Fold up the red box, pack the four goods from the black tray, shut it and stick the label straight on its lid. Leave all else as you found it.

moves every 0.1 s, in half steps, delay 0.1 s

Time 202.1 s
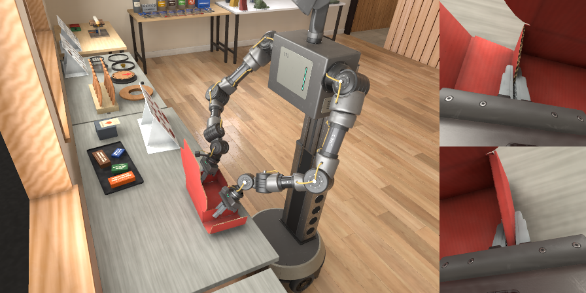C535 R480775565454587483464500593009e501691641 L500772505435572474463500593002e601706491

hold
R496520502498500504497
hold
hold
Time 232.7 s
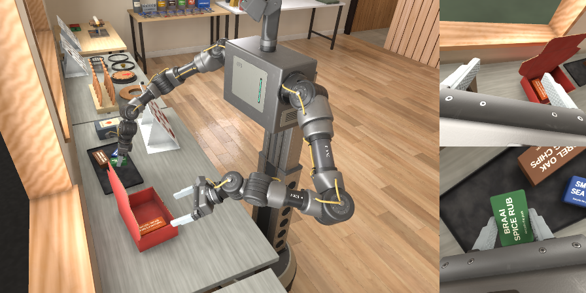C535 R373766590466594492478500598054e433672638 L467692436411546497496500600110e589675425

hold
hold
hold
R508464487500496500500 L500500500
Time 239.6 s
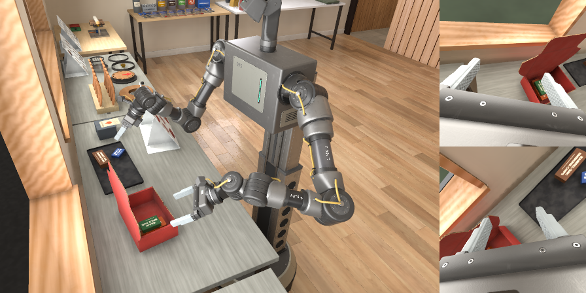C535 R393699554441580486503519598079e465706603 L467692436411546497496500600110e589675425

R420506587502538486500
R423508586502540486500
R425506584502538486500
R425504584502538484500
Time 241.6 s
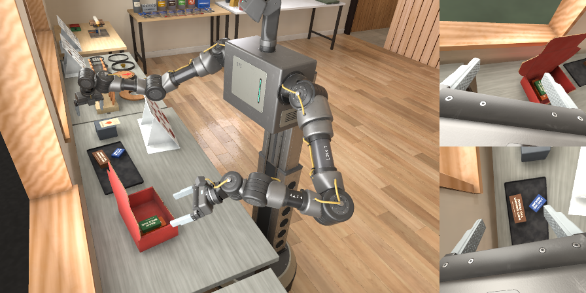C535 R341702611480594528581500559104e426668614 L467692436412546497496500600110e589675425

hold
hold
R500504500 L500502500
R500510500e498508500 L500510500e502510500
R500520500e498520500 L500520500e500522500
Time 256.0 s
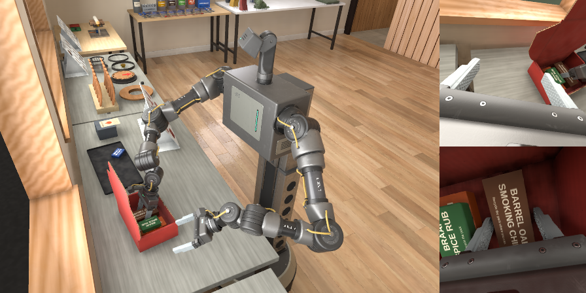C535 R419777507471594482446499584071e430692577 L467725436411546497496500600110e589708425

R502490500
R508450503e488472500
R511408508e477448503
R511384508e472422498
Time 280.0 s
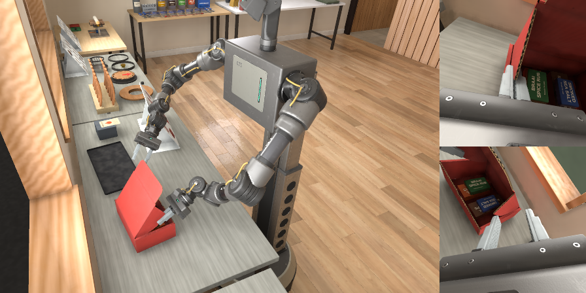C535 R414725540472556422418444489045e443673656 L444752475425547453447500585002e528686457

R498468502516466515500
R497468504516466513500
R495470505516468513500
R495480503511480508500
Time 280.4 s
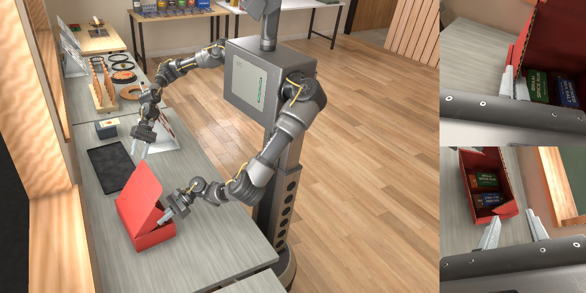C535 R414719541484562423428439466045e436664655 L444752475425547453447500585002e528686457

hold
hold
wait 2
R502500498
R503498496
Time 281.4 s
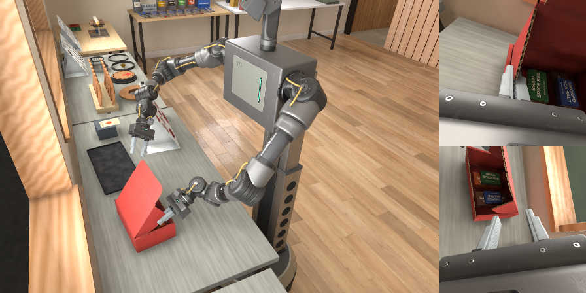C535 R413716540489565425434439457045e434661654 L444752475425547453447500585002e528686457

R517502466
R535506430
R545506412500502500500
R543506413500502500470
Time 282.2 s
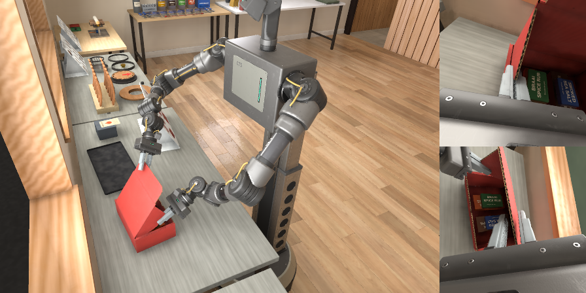C535 R425719515488565425433439458015e432672632 L444752475425547453447500585002e528686457

R516512458
hold
hold
R500500502500500498485
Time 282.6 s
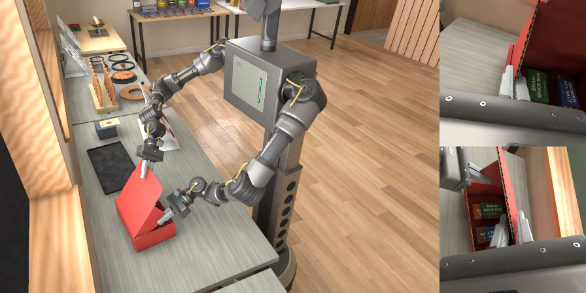C535 R428721507488565425433439458015e432675623 L444752475425547453447500585002e527686457

hold
R500500498500500500500
hold
L500498500498500500528
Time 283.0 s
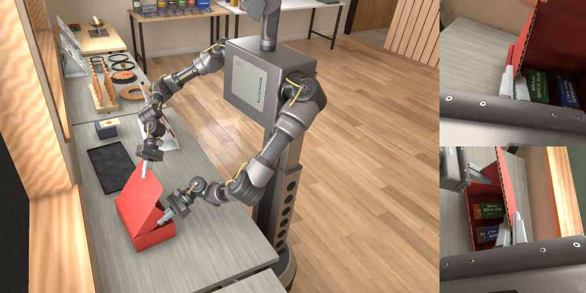C535 R428721507488565425433439458002e432675623 L444752475425547453447500585002e528686457

hold
hold
L500500500
hold
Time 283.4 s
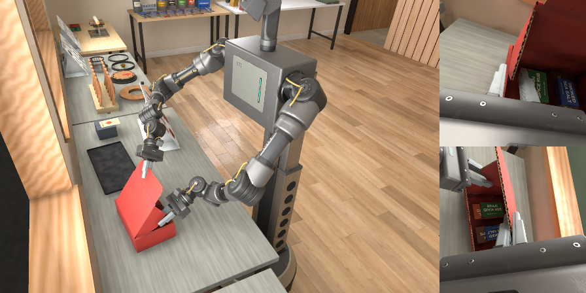C535 R428721507488565425433439458002e432675623 L443752475425547453447500585029e527686457

hold
L506496503
L535476523
L565460538500502500500
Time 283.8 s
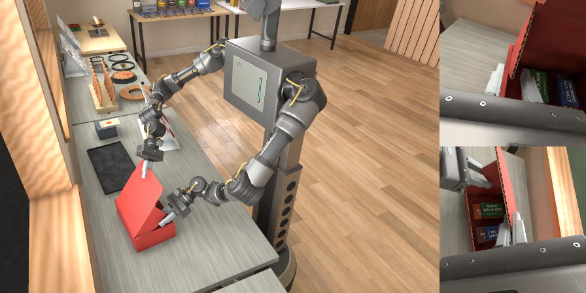C535 R428721507488564424433439458002e432675623 L445751476425547452446500584030e527686457

L575470509503510490500e504470460
L563488469507518483540e573486414
R500500500 L534498446507522481540e618498396
L508502443507524481540e618496412
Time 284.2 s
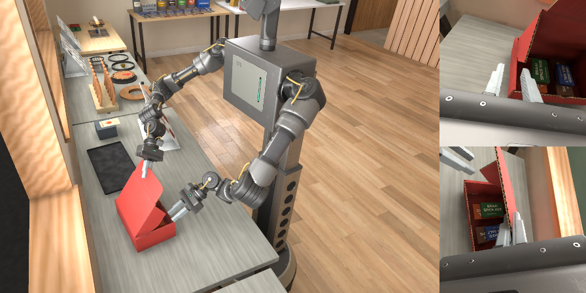C535 R428721508488564424433439458002e432675623 L458746476426554461454502589030e530681448

L488504444507526481540e593484431
L472506445509526481540e556474450
R500504502 L462510444509526479540e522468463
R507514505495500507500 L457512437509528477534e492460473
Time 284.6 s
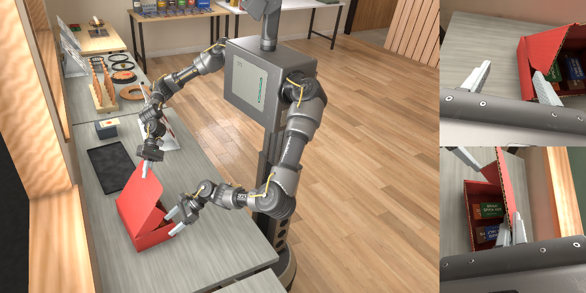C535 R428721507488565425433439458002e432675624 L455747466427564474469503595075e548679434

R517526511489500517500 L451516434510528475500
R522536515487500520500 L437528450509520481500
R522540515487500522500 L424544479506510489500
R520542513487500522500 L440544495
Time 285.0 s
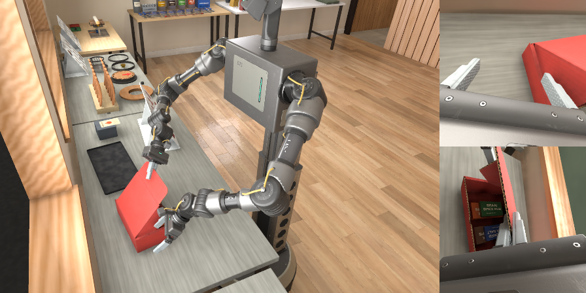C535 R432725509482559421439430462002e437681629 L445751453435575491486500599109e543672432

R520540513487500522500 L472532498
R524536514487500522500 L496526499
R529532512485500522500 L502524500
R517516507482500526500 L502516500498500500500
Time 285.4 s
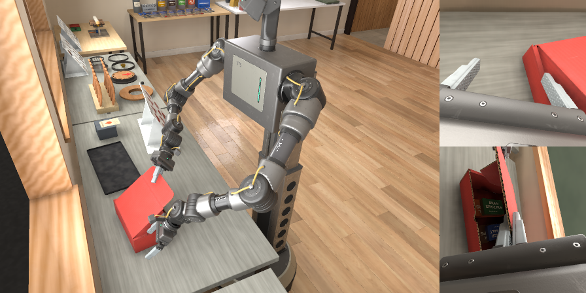C535 R436733513472546415453417471002e448690635 L437758453436577493488499599109e535675438

R504498499479498529500
R493484493479496533500
R489482490479498533500
R489482490477498535500
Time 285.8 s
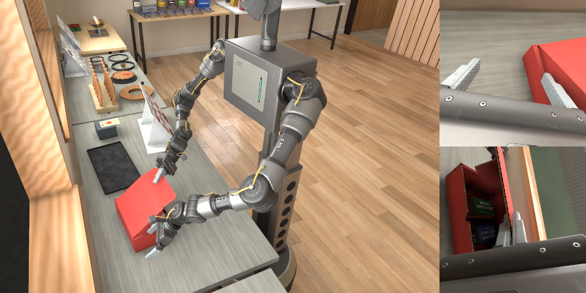C535 R437733513465531411469407480002e456696636 L437759453436576494488498599109e535676439

R485482490477498535500
R484484487477498535500
R484484487477498535500
R484486487477500535500
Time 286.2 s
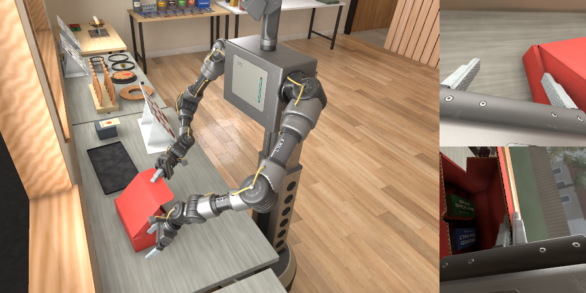C535 R434730511461506408495400496002e461700633 L437759453435576494488498599109e535676439

R484488487477500535500
R484490487477500535500
R484490485477500535500
R484492485477500533500
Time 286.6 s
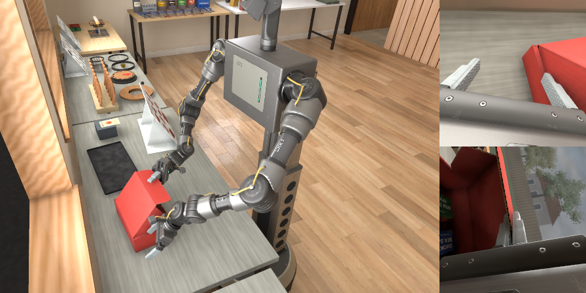C535 R431729509463483409519402511002e465704625 L437759453435576494488498599109e536676439

R486492488477500533500
R486494488477502533500
R486494488477502531500
R491494491483502522500
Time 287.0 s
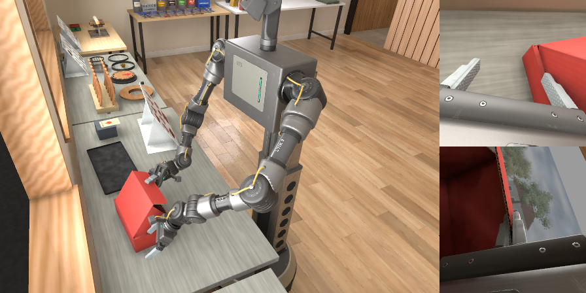C535 R428729508470461413541412525002e470708612 L437759453435576494488498599109e536676439

hold
hold
R500496498
hold
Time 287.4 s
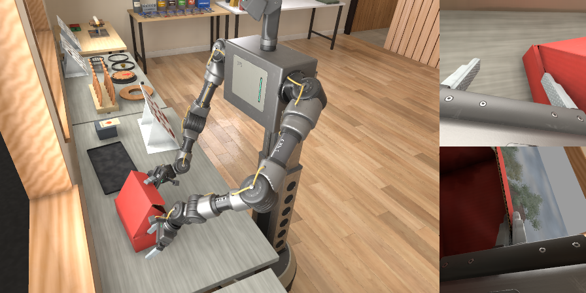C535 R427728507472456415547416528002e473709603 L437759453435576494488498599109e535676439

R500494498501500496500
R504492499506500485500
R504492503512500473500e462488565
R506494503515498470500
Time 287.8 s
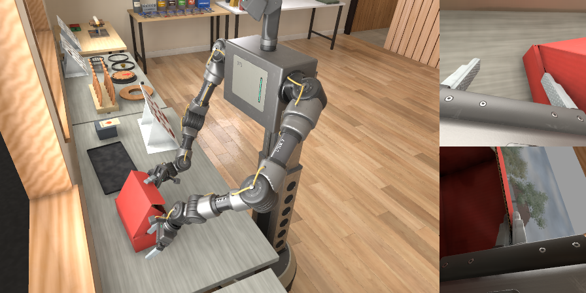C535 R427728507468462413540411523002e471708607 L437759453435576494488498599109e535676439

R504492503517496470500
R502492500519496468500
R502492500519496468500
R502492500519496468500
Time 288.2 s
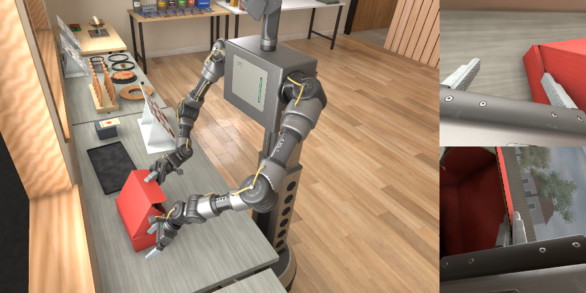C535 R428726508460483410518402510002e463704621 L437759453436576494488498599109e536676439

R500492500517494468500
R500492500517494468500
R500492500519496470500
R498494500516496474500
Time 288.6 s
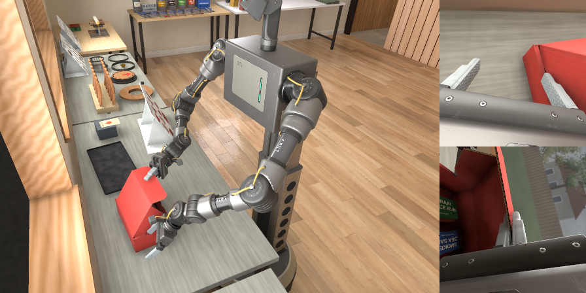C535 R428724508459506409494400496002e457699629 L437759453435576494488498599109e535676439

R498496500511496481528
hold
hold
R498500500500496500500
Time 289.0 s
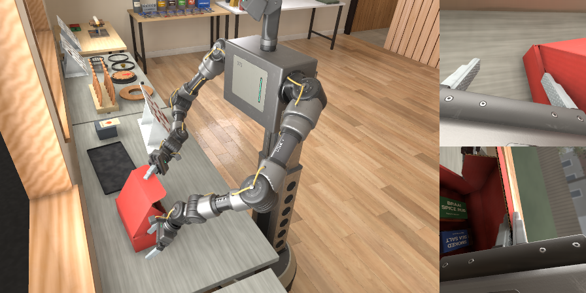C535 R428724508461517410482402490003e453695631 L437759453435576494488498599109e536676439

hold
R498500498
R506498513
R519492547e501486547
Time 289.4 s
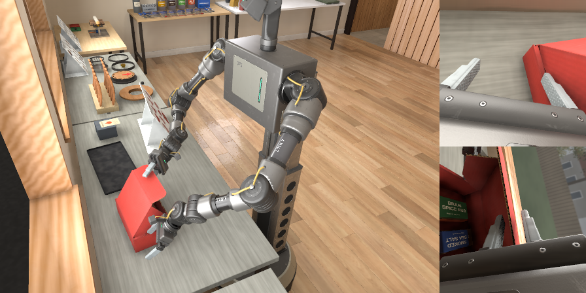C535 R429723508462517409483402489030e452695632 L437759453436576494488498599109e536676439

R532486573
R536482574
R539474540500500498526
R541464482503500494500
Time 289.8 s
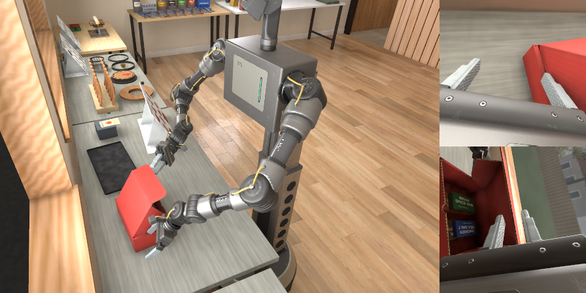C535 R434721520462517409483402489030e454692643 L437759453436576494488498599109e535676439

R542458437505500493500
R544452420505500493500
R542456423505500491500e497522427
R535458426503500490500e493516422
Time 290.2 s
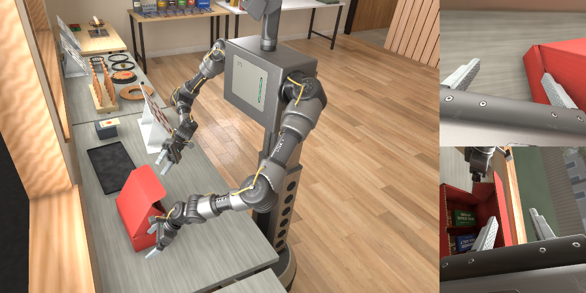C535 R445711510463522410477404486056e455695637 L437759453435576494488498599109e535676439

R508472432505500493500
R465492438505500493500
R444506453503500492500
R461508478
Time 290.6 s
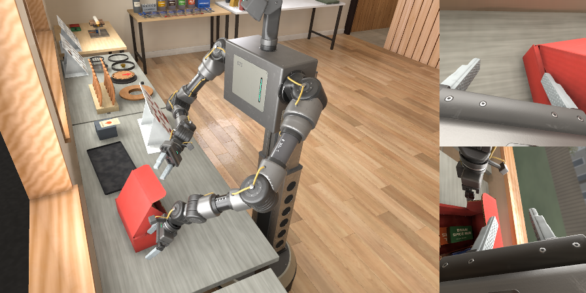C535 R445706498464526410473405483056e451696622 L437759453435576494488498599109e535676439

hold
hold
hold
hold
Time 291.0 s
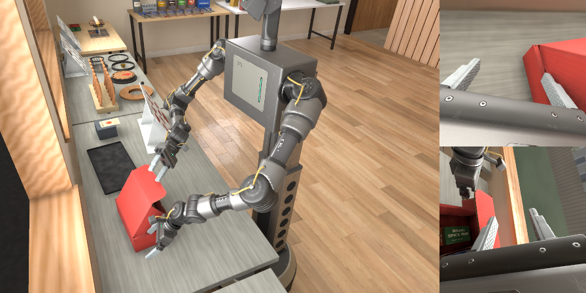C535 R440707495465527410471406483056e448694620 L437759453436576494488498599109e535676439

hold
hold
R496504499
hold
hold
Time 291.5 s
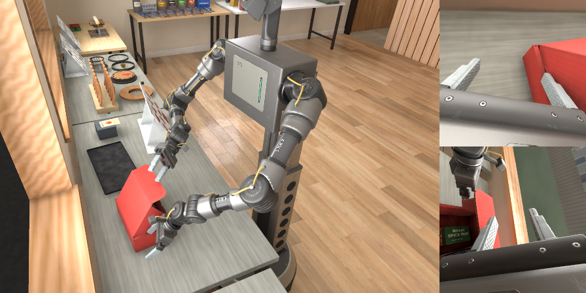C535 R440708495465527410471406483056e448693620 L437759453436576494488498599109e535676439

R498500498
hold
R498502498
R496518499502502500500
R494538499502506500500
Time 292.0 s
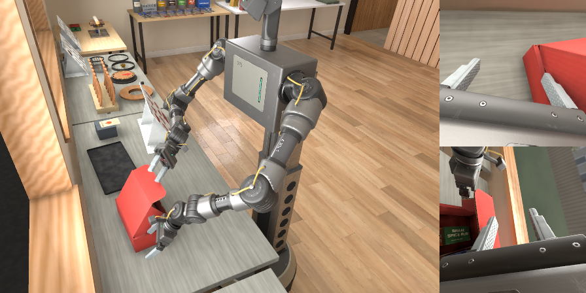C535 R440708495465527411471406483056e448694620 L437759453436576494488498599109e535676439

R508554501505506495500
R522562503508502487500
R523566505511500483500
R514568504511500483500
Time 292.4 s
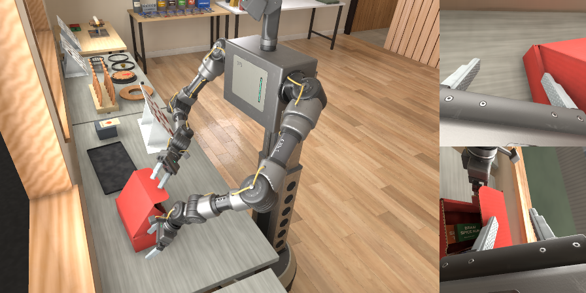C535 R442717495463532413467408480056e452697619 L437759453436576494488498599109e535676439

R502568500511500483500
R493562495511500483500e492496489
R489560492511500483500e490494484
R485558492508500487500e496498483
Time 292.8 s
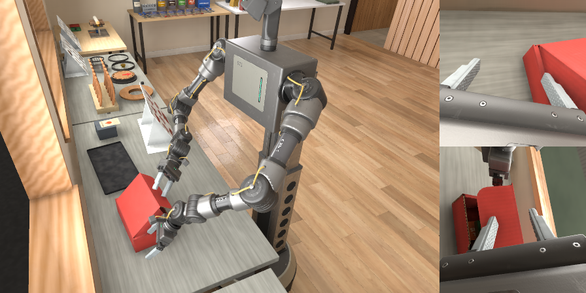C535 R443732496468543415455415473056e453698619 L437759453436576494488498599109e535676439

R485550492505500493500e502502484
R481542491
R485534492
R490530497500502500496
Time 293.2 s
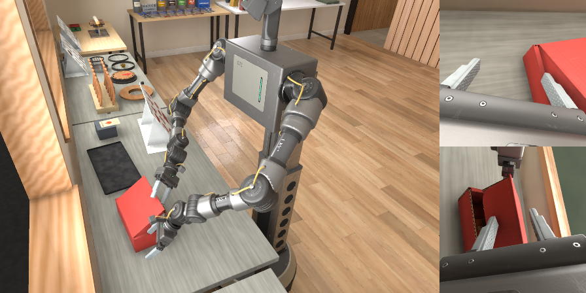C535 R441741494471547417451418471056e453698616 L437759453435576493488498599109e535676439

R498528502
R503528505
R505530505
R509532505502500502509
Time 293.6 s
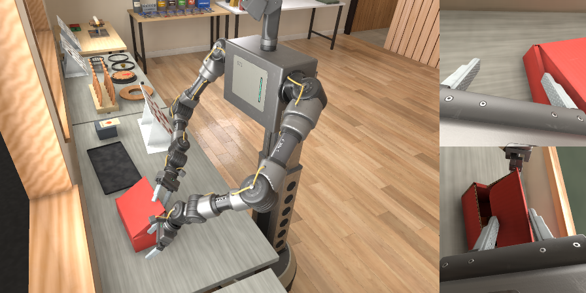C535 R441746495471547417450418471052e455699615 L437759453435576494488498599109e535676439

R517536511505500497500
R526540516505500491500
R524544516
R519554511
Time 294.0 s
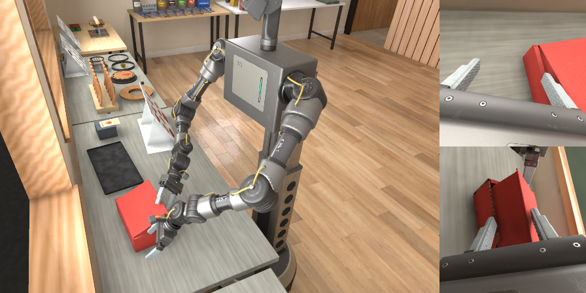C535 R445752497472549417448420470062e458701616 L437759453436576494488498599109e535676439

R509546505
R506538503
R502532502
R502528502502500498500
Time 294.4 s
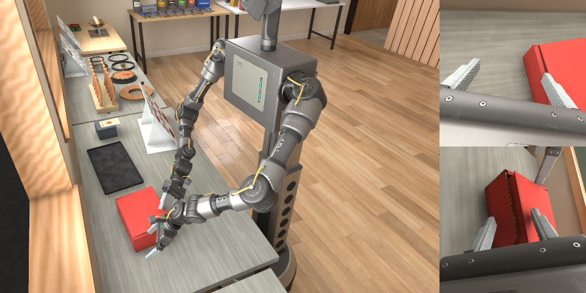C535 R448762499473550418447421469062e462704615 L437759453436576494488498599109e535676439

R500520500
R500510500
hold
hold
